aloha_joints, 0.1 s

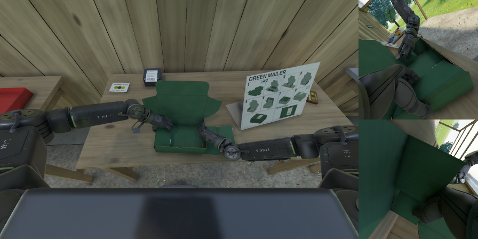R joints 57 52 -121 108 -76 -44 60, 445 -125 881, 94 7 -32, -5 100 5, 0, tips 12 33 103, 18 42 105, 4 42 105, -10 38 102, -23 40 92. L joints 64 46 -96 103 -91 39 140, 420 86 889, 0 0 -100, -5 100 0, 64, tips 13 -1 104, 17 -77 105, 3 -78 105, -11 -78 102, -23 -79 90. Torso joints 818. Base. Head 0 58. Camera 120 0 1474, 53 0 -85, 0 -100 0
[1.111, 0.809, -1.671, 1.806, -1.582, 0.678, 2.451, 0.80, 0.013, -0.001, 0.104, 0.017, -0.077, 0.105, 0.003, -0.078, 0.105, -0.011, -0.078, 0.102, -0.023, -0.079, 0.090, 1.003, 0.903, -2.114, 1.891, -1.319, -0.769, 1.047, 0.00, 0.012, 0.033, 0.103, 0.018, 0.042, 0.105, 0.004, 0.042, 0.105, -0.010, 0.038, 0.102, -0.023, 0.040, 0.092, 0.818, 0.000, 0.000, 0.000, 0.000, 1.011]

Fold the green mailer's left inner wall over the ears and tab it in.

[1.104, 0.833, -1.691, 1.854, -1.681, 0.639, 2.475, 0.63, 0.013, -0.010, 0.104, 0.017, -0.068, 0.105, 0.003, -0.069, 0.105, -0.011, -0.070, 0.102, -0.023, -0.071, 0.092, 0.994, 0.891, -2.116, 1.867, -1.334, -0.771, 1.062, 0.00, 0.020, 0.072, 0.075, 0.014, 0.015, 0.089, 0.004, 0.029, 0.097, -0.009, 0.033, 0.099, -0.023, 0.040, 0.091, 0.817, 0.000, 0.000, 0.000, -0.002, 1.010]
